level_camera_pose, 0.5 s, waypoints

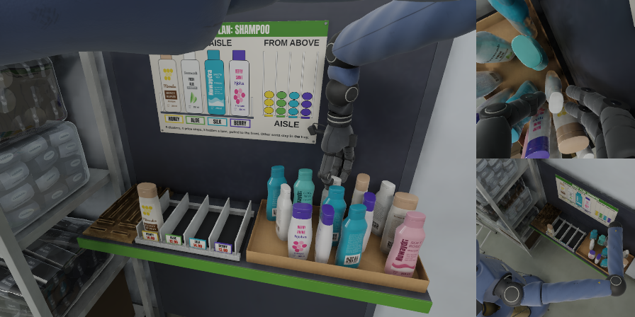R 270 432 721, 7 99 7, 68 -10 72, 32, tips 0 -28 177, 15 27 178, -15 27 178. Base. Camera 605, -1 45 90, 100 2 0
R568608430507599507568490572032t500500500i500500500m500500500 B500500500

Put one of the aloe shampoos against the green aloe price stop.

hold
